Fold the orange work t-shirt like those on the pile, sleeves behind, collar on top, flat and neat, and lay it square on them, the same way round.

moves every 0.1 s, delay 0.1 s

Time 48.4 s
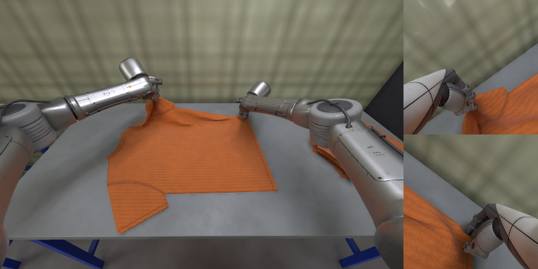C542 R560635441500600500501500600014t516533634i525564635m506562635r489561631e584562332 L445602434500599514499514401000t517457635i526443636m504445636r489448632e396559325 E500542

Rt501505500i500495500m500495500r500495500 Lt505461480
Rt501505500i500495500m500495500r500495500 Lt505461480
Rt501505500i500495500m500494500r500495500 Lt505461480
Rt501506500i500494500m500494500 Lt505461480
Rt501507499i500494499m500495499 Lt505461480
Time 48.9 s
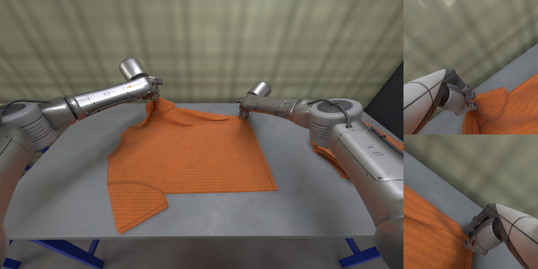C542 R560635441500600500501500600003t516538635i525559636m507556636r489553631e584562332 L445602434500599514499514401000t517457635i526443636m504445636r489448632e396559325 E500542

Rt501504499i499494499m500497499 Lt505461480
Rt502518494i497490496m499493496 Lt505461480
Rt504531487i496484493m499489494 Lt505461480
Rt505540481i495479490m499487493 Lt505461480
Rt505540481i494480490 Lt505461480
Rt505539482i493482491 Lt505461480
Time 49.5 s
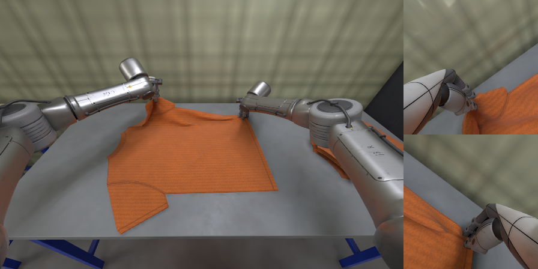C542 R560634442500600500501500600000t517539635i527553635m506554636r489551631e584562332 L445602434500599514499514401000t517457635i526443636m504445636r489448632e396559325 E500542

Rt505538481 Lt505461480
R501501497t505538481i495480490 Lt505461480
Rt505537482 Lt505461480
Rt505537482 Lt505461480
R501501497t505537482 Lt505461480
Rt505537482 Lt505461480
Rt505537482 Lt505461480
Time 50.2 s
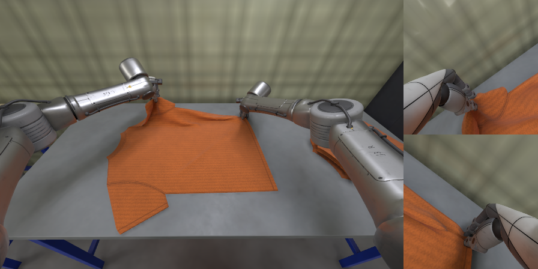C542 R560635441500600500501500600000t517541635i524556636m503553636r489551631e584562332 L445602434500599514499514401000t517457635i526443636m504445636r489448632e396559325 E500542

R501501497t505537482 Lt505461480
R501501496t505537482 Lt505461480
Rt505537482 Lt505461480
Rt505537482 Lt505461480
Rt505537482 Lt505461480
Rt505537482 Lt505461480
Rt505537482 Lt505461480
Rt505537482 Lt505461480
Rt505537482 Lt505461480
Rt505537482 Lt505461480
R501498496501500500500t505537482e498498502 Lt505461480
